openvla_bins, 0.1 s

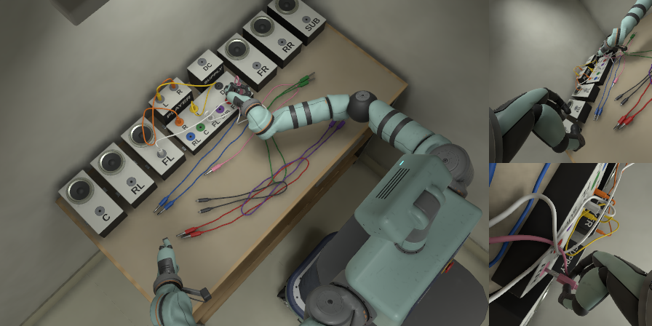R -19 -254 1505, 12 -76 64, -99 -15 0, 2, tips 15 28 91, 15 47 92, 6 38 52. L -185 233 1182, -8 9 99, 29 95 -6, 12, tips 14 -22 90, 14 -57 91, 5 -37 62. Base. Camera 1421, 0 -34 -94

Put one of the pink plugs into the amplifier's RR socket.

128 128 128 128 128 128 0 128 128 128 128 128 128 128 128 128 128 128 128 128 128 128 40 128 128 128 128 128 128 128 128 128 128 128 128
